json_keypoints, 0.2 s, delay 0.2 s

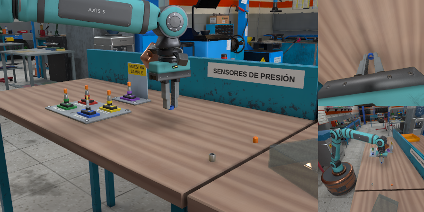R 908 -58 72, 0 0 -100, -98 -20 0, 17. Camera 543 -873 296, 36 90 -25, 92 -38 -2
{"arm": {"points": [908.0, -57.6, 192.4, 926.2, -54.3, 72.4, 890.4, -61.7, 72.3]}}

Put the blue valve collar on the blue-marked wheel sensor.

{"arm": {"points": [834.3, 30.7, 208.0, 843.3, 33.6, 88.0, 824.2, 27.7, 88.1]}}
